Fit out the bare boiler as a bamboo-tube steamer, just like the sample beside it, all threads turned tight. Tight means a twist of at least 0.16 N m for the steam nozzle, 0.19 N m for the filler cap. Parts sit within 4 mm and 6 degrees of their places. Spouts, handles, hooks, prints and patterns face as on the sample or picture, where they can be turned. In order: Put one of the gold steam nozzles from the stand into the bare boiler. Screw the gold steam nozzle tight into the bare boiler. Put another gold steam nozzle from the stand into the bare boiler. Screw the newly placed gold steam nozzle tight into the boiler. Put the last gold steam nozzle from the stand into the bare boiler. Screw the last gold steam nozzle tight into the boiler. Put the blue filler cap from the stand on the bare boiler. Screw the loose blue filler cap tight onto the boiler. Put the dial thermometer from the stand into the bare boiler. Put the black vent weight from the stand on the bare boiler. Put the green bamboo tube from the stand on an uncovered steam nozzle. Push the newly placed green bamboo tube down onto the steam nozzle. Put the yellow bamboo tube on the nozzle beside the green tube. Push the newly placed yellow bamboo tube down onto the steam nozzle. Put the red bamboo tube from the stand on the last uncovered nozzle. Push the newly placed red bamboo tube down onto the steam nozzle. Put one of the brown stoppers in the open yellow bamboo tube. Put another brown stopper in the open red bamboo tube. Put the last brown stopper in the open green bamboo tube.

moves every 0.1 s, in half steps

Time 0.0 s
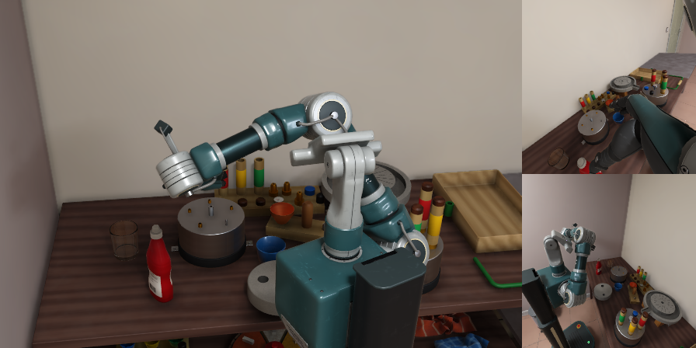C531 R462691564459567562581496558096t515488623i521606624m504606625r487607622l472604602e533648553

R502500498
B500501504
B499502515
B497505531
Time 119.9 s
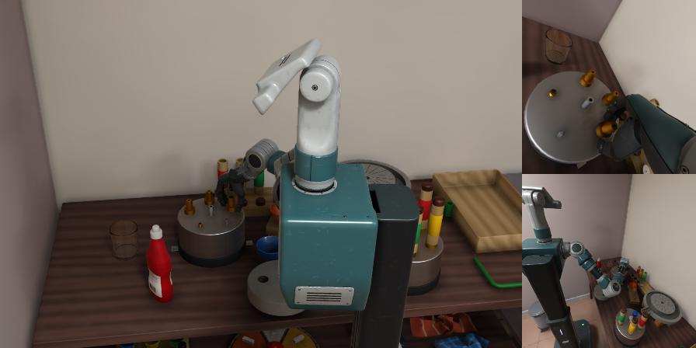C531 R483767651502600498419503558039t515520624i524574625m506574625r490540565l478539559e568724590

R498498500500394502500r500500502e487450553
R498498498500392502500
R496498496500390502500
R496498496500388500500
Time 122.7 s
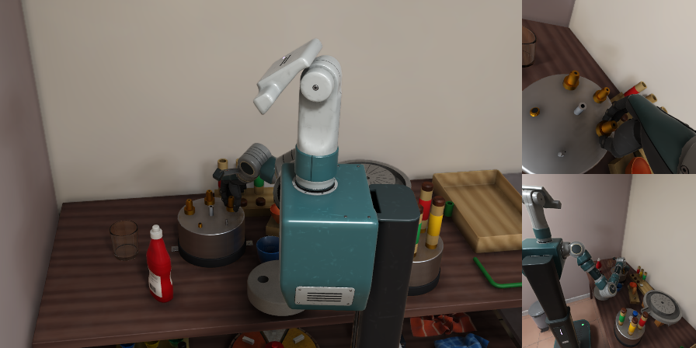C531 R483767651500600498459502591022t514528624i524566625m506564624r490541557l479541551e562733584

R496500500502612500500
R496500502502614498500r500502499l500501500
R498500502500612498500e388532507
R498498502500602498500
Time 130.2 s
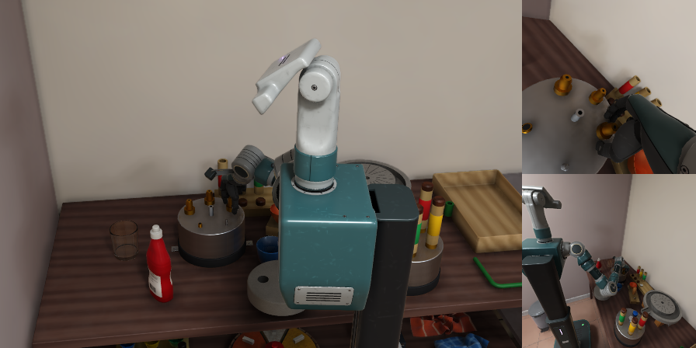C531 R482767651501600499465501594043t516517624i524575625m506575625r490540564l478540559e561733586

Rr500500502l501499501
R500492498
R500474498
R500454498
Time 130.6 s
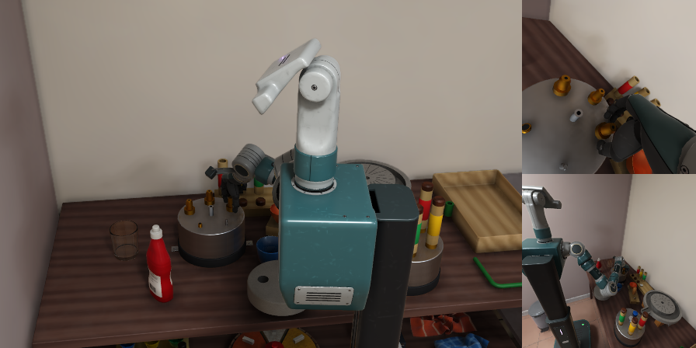C531 R483766651501600499465501594041t515519624i524575625m506575625r490540566l479539560e561732586

R500442498
R512450509500504496500t500499500i500501500m500501500
R533470532502508490500
R554492555505512486500
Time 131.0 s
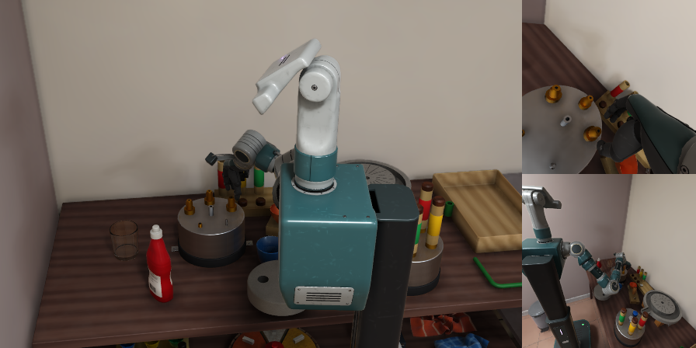C531 R485756654503600499467502595043t515518624i524575625m506575625r490540566l479539560e561729590

R567512567505512484500
R573524571505512484500e511478513
R573528571505512486500e511478515
R573528571505512486500
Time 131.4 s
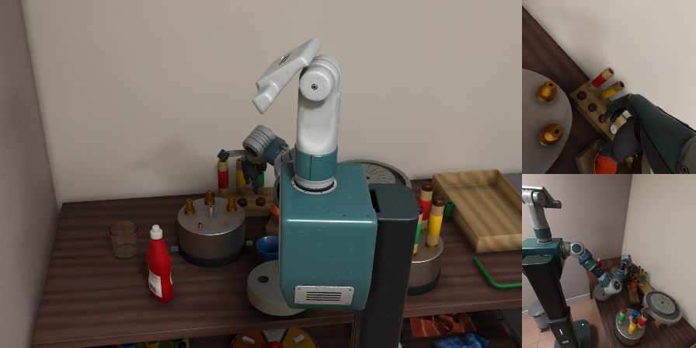C531 R500760668514599501476502597043t515518624i524576625m506576625r490540566l479539560e563725592

R571526571505510486500
R571526571505510484500
R571528571505510484500
R571528571505512484500
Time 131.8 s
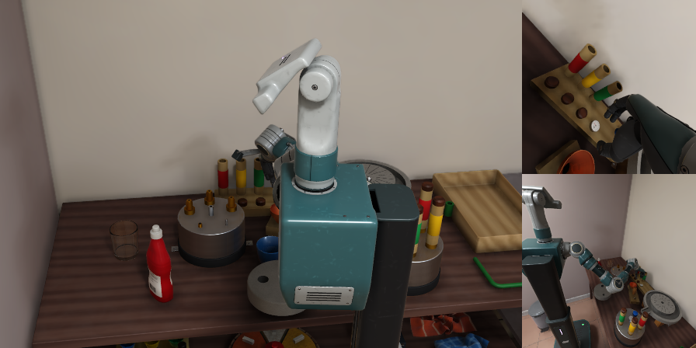C531 R515766683524597502483502598043t515518624i524576625m506576625r490540566l479539560e563722595

R571526571503512486500
R571526571503512486500
R571528573503510486500
R569532567503510486500
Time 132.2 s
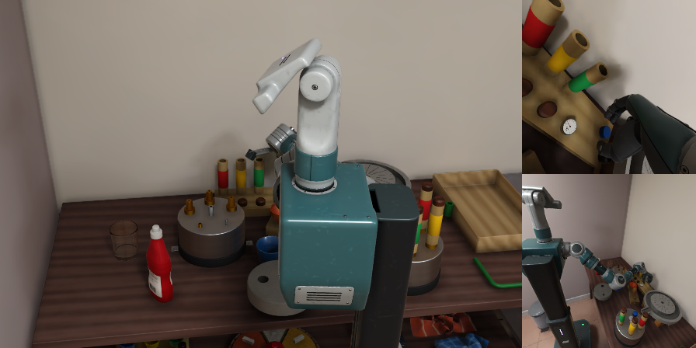C531 R530772698533594500491503600043t515518624i524576625m506576625r490540566l479539560e558719601

R562538555503510486500
R548542536503508488500
R533540518
R518530503502502496500
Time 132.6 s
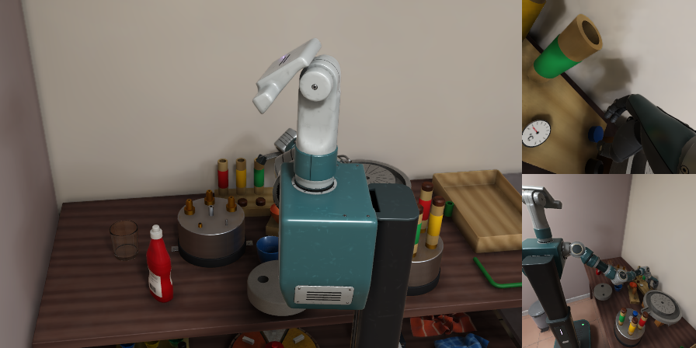C531 R541780707540592499496503600043t515518624i524576625m506576625r490540566l479539560e551717606

R506514496
R500502496
hold
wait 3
R496496496
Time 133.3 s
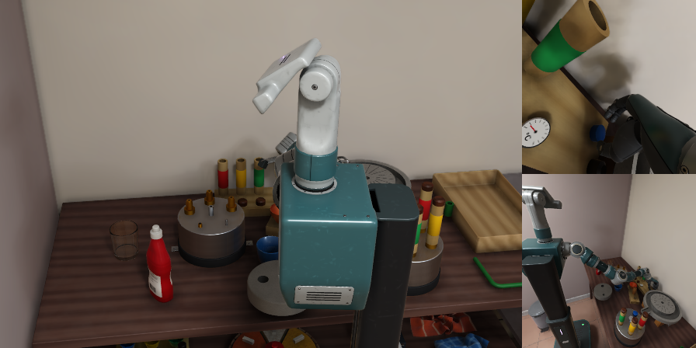C531 R542782707541591500497502600043t515518624i524576625m506576625r490540566l479539560e551717606

hold
hold
hold
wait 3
R506512494
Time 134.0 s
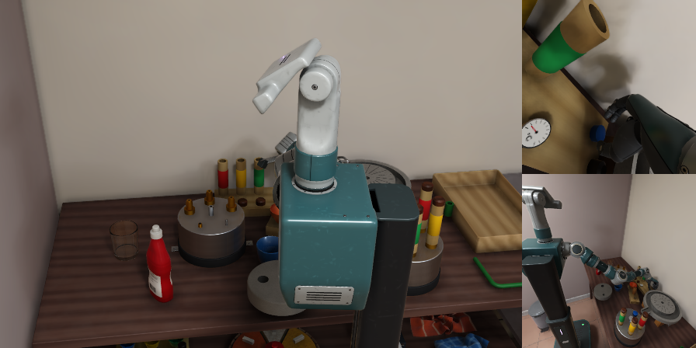C531 R541782707541591500497502600043t515518624i524576625m506576625r490540566l479539560e551717606

R514526493
R516532493
R510524496502502500500t500502500i500497500m500497500
R504512496t500505500i500495500m500495500
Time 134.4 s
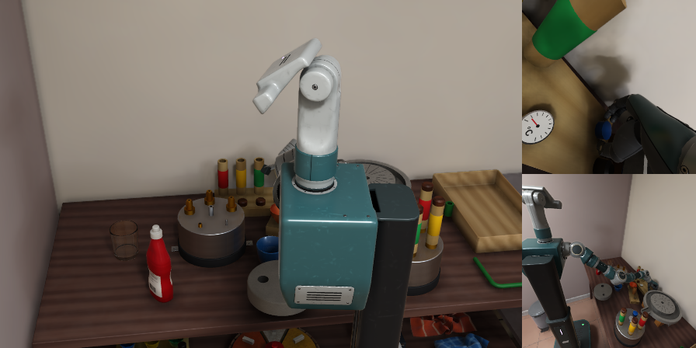C531 R544788706541591500498501600041t515519624i524574625m506574625r490540566l479539560e550718605

R502502496m500495500
Rt500504500i500495500m500495500
Rt500503500i500495500m500495500
Rt500503500i500495500m500495500
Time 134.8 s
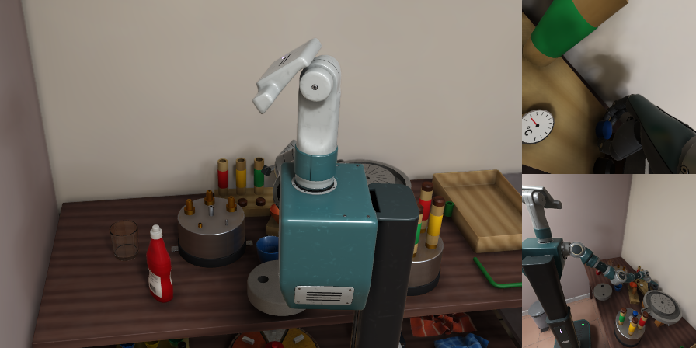C531 R544788706541591500498501600031t515522624i524569625m506568625r490540566l479539560e550719605

Rt500499500i500495500m500499500
Rt500503500i500499500m500499500
Rt501509498i499498499m500497498r500500498l500500498
Rt501516497i499496499m500494498r500500497
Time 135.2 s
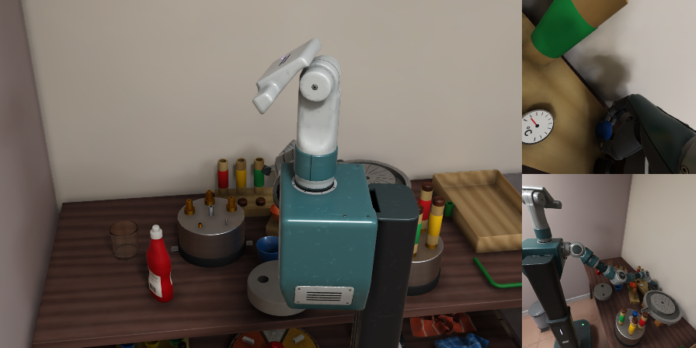C531 R544788706541591500498501600030t515523624i524568625m506567625r490540565l479539559e550719605

Ri499494498m500493497l501500497
Rt501514497i499492498m500492498r500500497
Rr500500497l501501497
hold
Rr500500497l500500498
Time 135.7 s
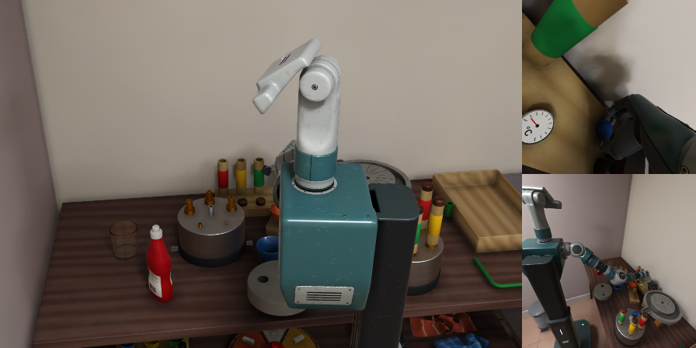C531 R544788706541591500498501600028t515524624i524567625m507567625r490540561l479540555e550719605

Rl500500498
R498486496500498500500r500501497l500500498
R496466494500492500500
R487442483500484500500l500501498
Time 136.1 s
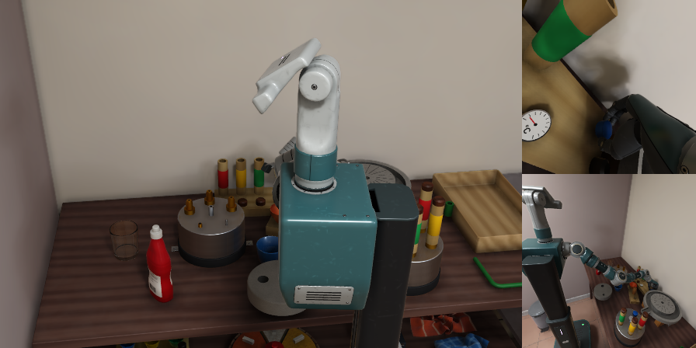C531 R544784706541591501494501600028t515524624i524567625m507567625r491541558l479540553e552718605

R472428467500472500500r499501498e563482481
R452430450500466500500
R435444433500464500500
R423458424500464500500r500502499l500501499
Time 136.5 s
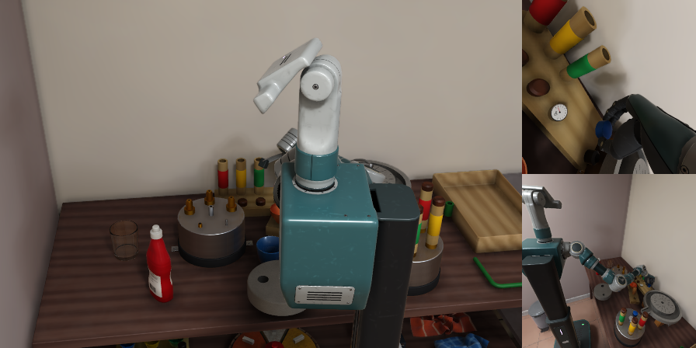C531 R534771696539591511472501596028t515524624i524567625m507567625r490542556l478541551e565716599

R420462422498464500500
R420464422498464500500
R420464422498464500500
R422466420500464500500e511514478
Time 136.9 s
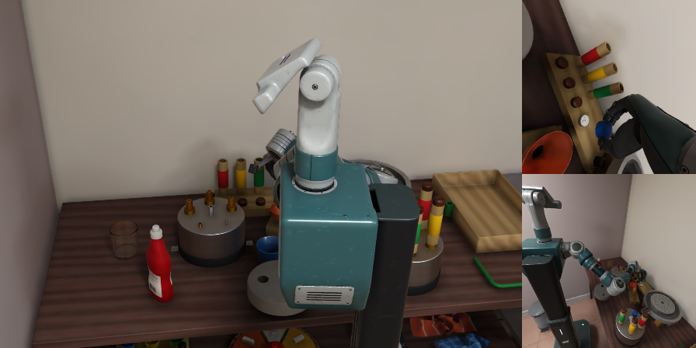C531 R518764682536591520449501586028t515524624i524567625m507567625r490543556l478542551e572716594

R422464422500466500500e505518482
R422464422498466500500
R420462422498464500500
R422464422500464500500
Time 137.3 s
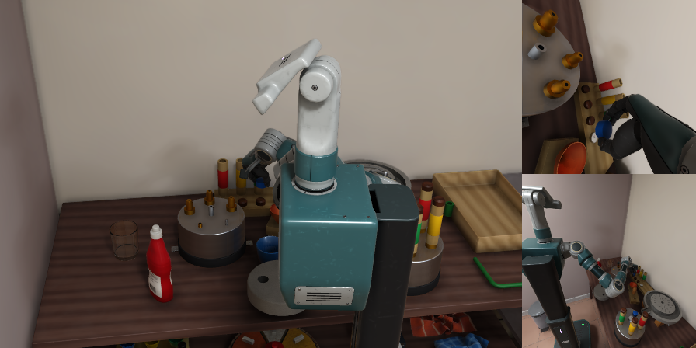C531 R502756667530591528430501571028t515524624i524567625m507567625r490543556l478542551e574717591

R422464422500466500500e488514497
R424464422498466500500e480518501
R421462424498466500500
R421462424500464500500
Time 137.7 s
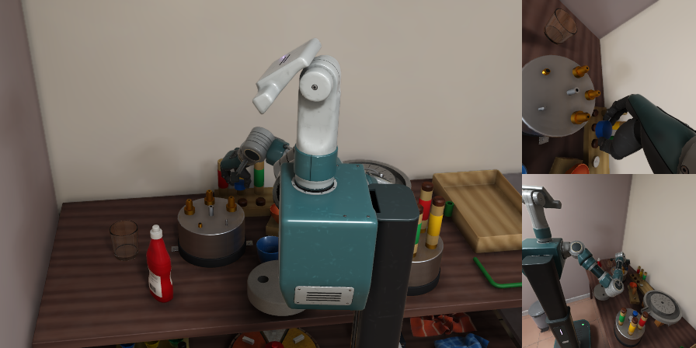C531 R487749652522591534415501552028t515524624i524567625m507567625r490543556l478542551e571719591

R423464424500464500500
R424468422498464500500
R424470422498464500500
R427488427498464500500
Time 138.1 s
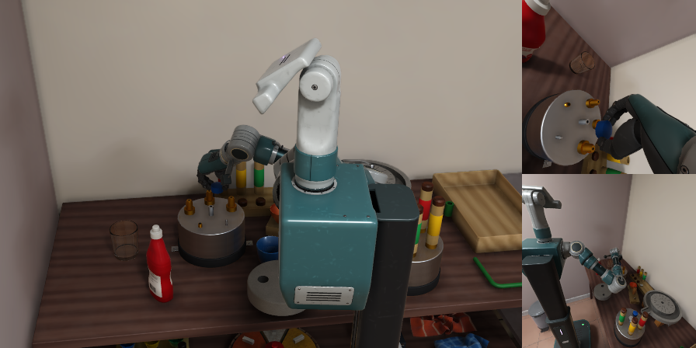C531 R471743638513591538404502529028t515524624i524567625m507567625r490543556l478542551e567716597

R435514435500462502500
R448546450500464502500
R468570464500470502500
R483574481500478500500
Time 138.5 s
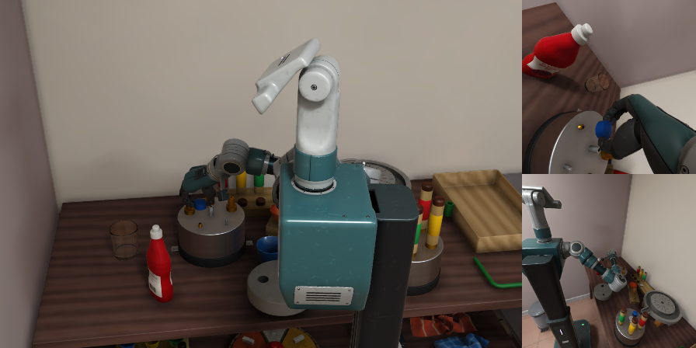C531 R461753629504592540400501507028t515524624i524567625m507567625r490543556l478542551e564716599

R494562492500486500500
R498538496e504500498
R502518498
hold
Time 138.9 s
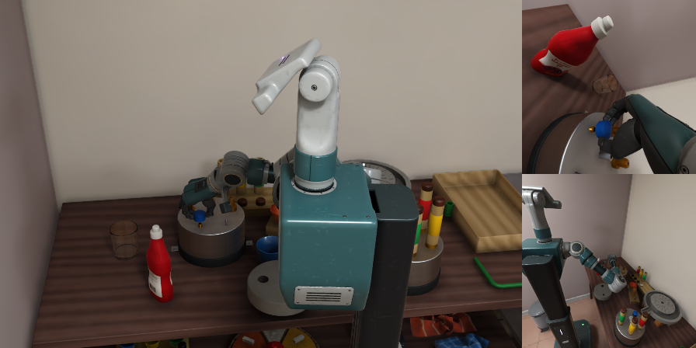C531 R461760628502592540400501503028t515524624i524567625m507567625r490543556l478542551e565717598

hold
hold
hold
hold
R500500498
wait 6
R500510498498500500500
R500522496
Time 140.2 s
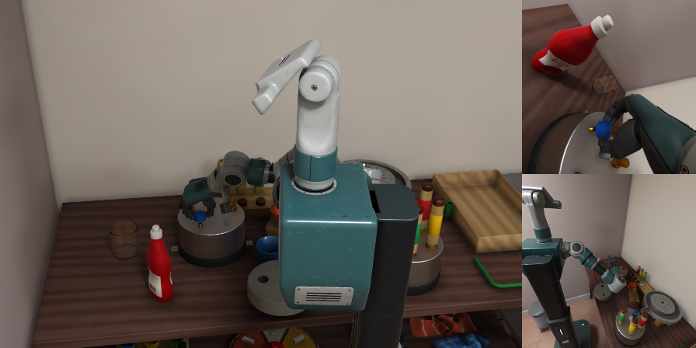C531 R461760628502592540400501503028t515524624i524567625m507567625r490543556l478542551e565717598

R500526496498500502500
R500522496
R500516498
R500514498
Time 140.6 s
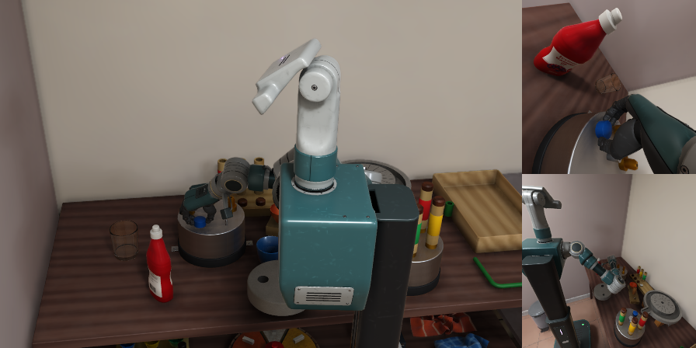C531 R461765628501592539400500503028t515524624i524567625m507567625r490543556l478542551e565719597

R500510498t500514496i500494498m499492497
hold
hold
hold
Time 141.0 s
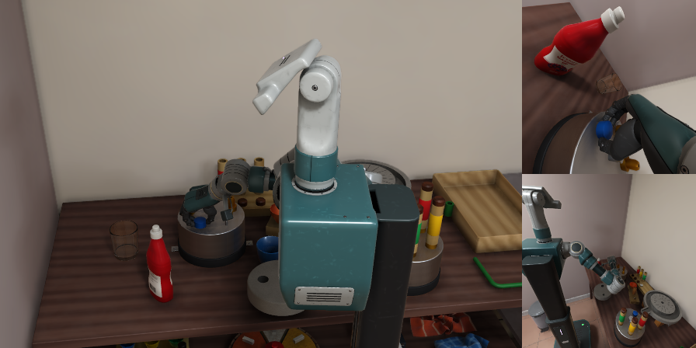C531 R461766628501592539400500503028t514524624i524566625m506566625r490543556l478542551e565719596

R500504500500514498500t501517496i499494499
R498502500500528498500t501519496m500492497
R498502500500538498500i498493499
R498502500500540500500m500491497
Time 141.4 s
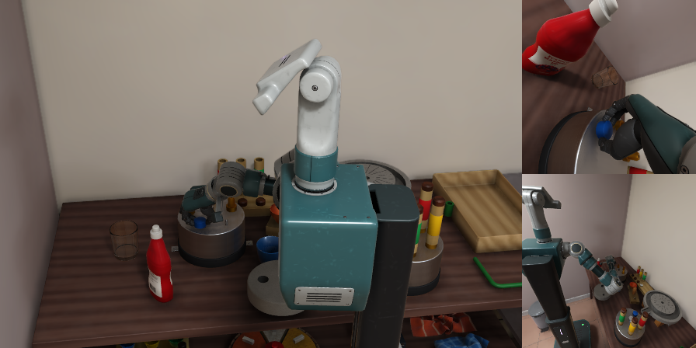C531 R461766628509592538402501521027t514524624i524566625m506567625r490543556l478542551e562724594

R498504500500538500500t502519495
R498504500500534500500t502514497i499494499m500493498
R498502500500524498500t501505499i500498499m500498499
Rt500499500i500501500m500501500
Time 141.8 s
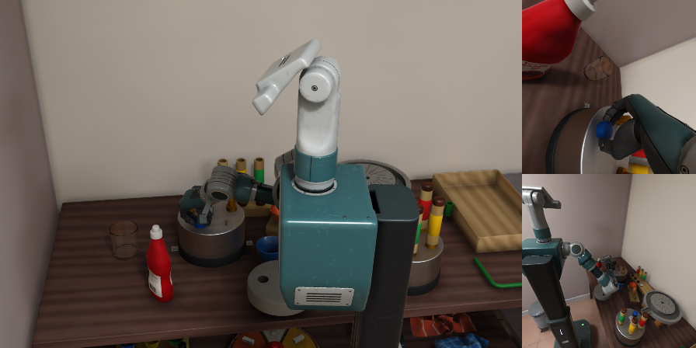C531 R461766628516592536408501540029t514523624i524566625m506567625r490543556l478542551e557731590

Rt500499500i500502500m500501500
R502502500498500500500t500499500i500503500m500502500
R502500500490496504500t500498500i500503500m500503500
R504498502480492507500t500495500i500506500m500507500r500499501l500499501
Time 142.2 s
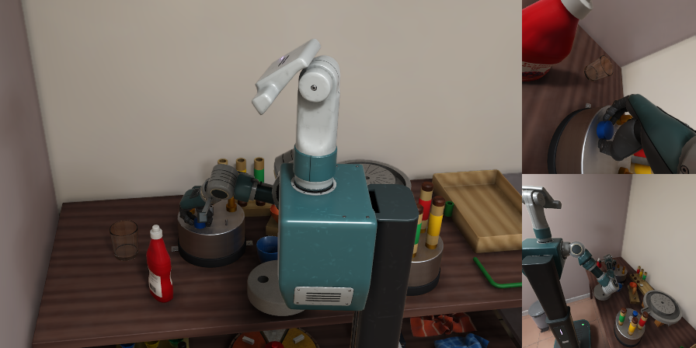C531 R461766628515594532408501538034t514521624i524570625m506570625r490543556l478542551e557731591

R504496502473488511500t501495500i500506500r500499502l501497503
R502496502471486511500t501498500r500498506l500499504
R502496504471486511500r500499504l500499503
R502496504472486509500r500497504l500500506
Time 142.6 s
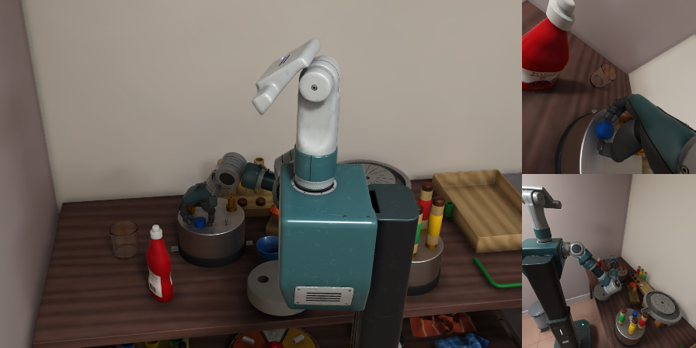C531 R461766628506599513404501529043t515518624i524575625m506575625r490541561l478540555e560728593

R502496504472488509500r500499505l501499504
R500498502474482507500l501500504
R500498500482458503500r500501503
R500498498492428500500
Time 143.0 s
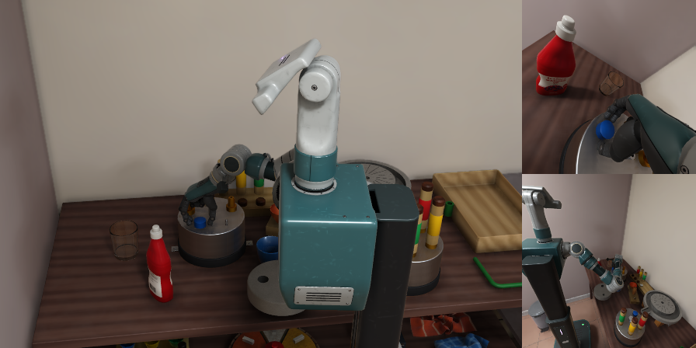C531 R461766628501600498400501508042t515518624i524575625m506575625r490540565l479539559e560723597

R500498498498404500500r500500501
R500500496500394500500
R498498496500388502500
R500498494500390502500t500503500i500498500m500497500
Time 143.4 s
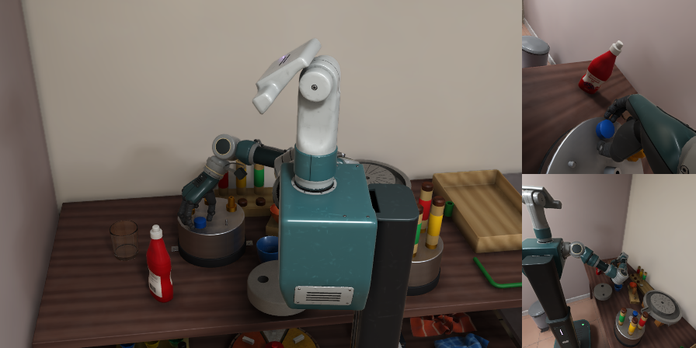C531 R461765628501600499421500439042t515518624i524575625m506575625r490540566l479539559e551715608

R500496496500398502500t500505500i500496500m500495500
R502498496500416500500i500496500
R502498498500448500500t500504500i500496500m500495500
Rt500504500i500496500m500495500
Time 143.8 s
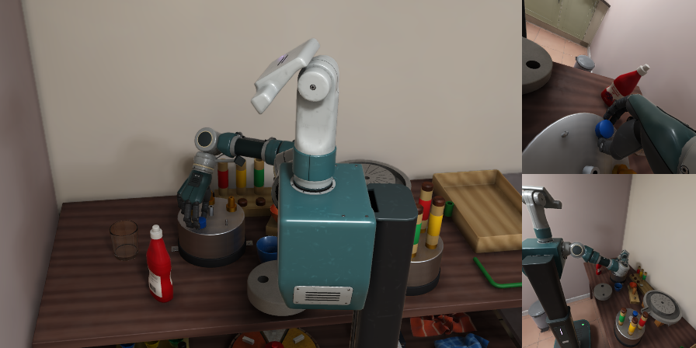C531 R461765628501600498459499409032t515523624i524570625m506569625r490540566l479539559e538708615

R502498496t500501500i500496500m500495500
Rt500499500i500496500m500495500
Rt500501500i499500500m500499500
Rt501510498i499498499m500497498r500500499l500500499
Rt502517496i499495498m500494497r500500497l500500497
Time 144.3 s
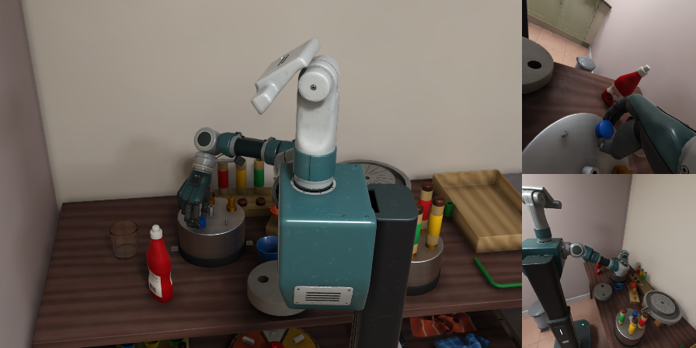C531 R461765628501600498459499409029t515524624i524568625m506567625r490540565l479539559e538708615

R504500498t502521495i499492498m500492497
Rt502519495m500491497r500500497
Ri499492498r500500497l501501498
Rl501501498
Rr500500497l501501498
Rr500500497l500500498
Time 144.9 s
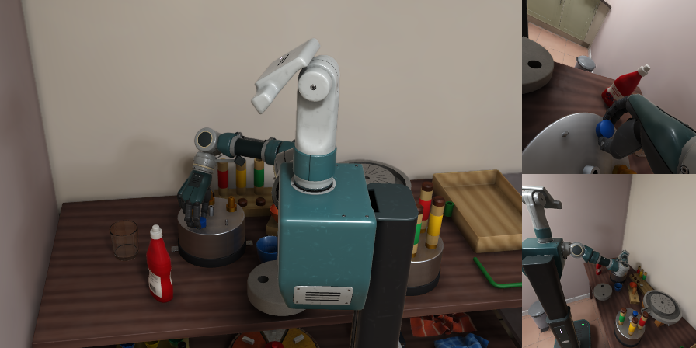C531 R461765628501600498459499409027t515525624i524568625m506567625r490540560l479540554e538708615

R504498496500520500500
R504500496500554500500r500501498l500500498
R504500496500588500500
R504500498500608500500
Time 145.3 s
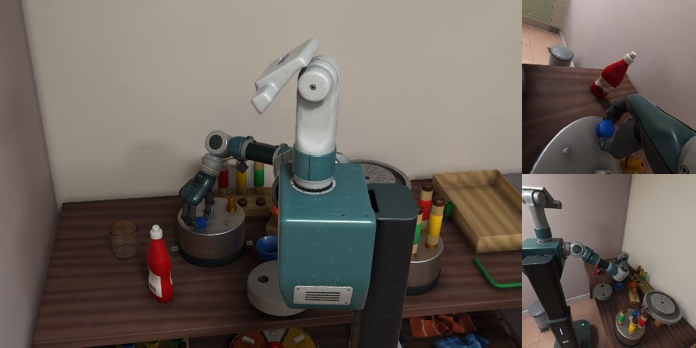C531 R461765628501600498426499433027t514525624i524567625m506567625r491541558l479540552e546712611

R504500498500614500500r499501499l500501499
R504502498502614500500
R504502496502612500500
R504500496500612500500m500490496r500501499l500501499
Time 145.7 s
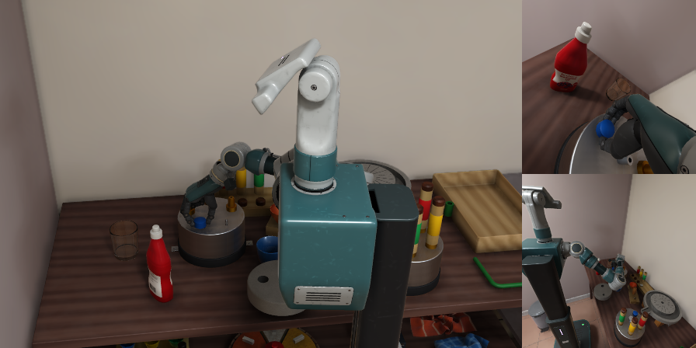C531 R461766628501600499400501505027t514526624i524568625m506567625r490542557l478541552e560719600

R502502496500612500500e509558442
R502502496500614500500
R502502496500616500500
R502502496500618498500
